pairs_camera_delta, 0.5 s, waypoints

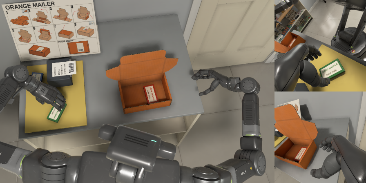R 278 -28 1232, -77 44 46, -27 -88 40, 70, tips 15 4 124, 21 90 125, 4 89 125, -13 90 122, -28 92 108. L -388 63 1216, -4 44 90, -94 -31 12, 71, tips 15 -4 124, 21 -90 125, 4 -90 125, -13 -90 122, -28 -92 108. Base. Camera 2048, 2 -42 -91

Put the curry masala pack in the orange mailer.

R: position x=+0 y=+0 z=+0 rotation rx=+0.0 ry=-0.1 rz=+0.1 grip=+1 thumb thumb_x=+0 thumb_y=+0 thumb_z=+0 index index_x=+0 index_y=+0 index_z=+0 middle middle_x=+0 middle_y=+0 middle_z=+0 ring ring_x=+0 ring_y=+0 ring_z=+0 little little_x=+0 little_y=+0 little_z=+0 | L: position x=-1 y=+34 z=+73 rotation rx=-0.2 ry=+0.2 rz=+0.4 grip=+1 thumb thumb_x=+0 thumb_y=+0 thumb_z=+0 index index_x=+0 index_y=+0 index_z=+0 middle middle_x=+0 middle_y=+0 middle_z=+0 ring ring_x=+0 ring_y=+0 ring_z=+0 little little_x=+0 little_y=+0 little_z=+0 | base forward=+0 left=+0 turn_left=+0.0
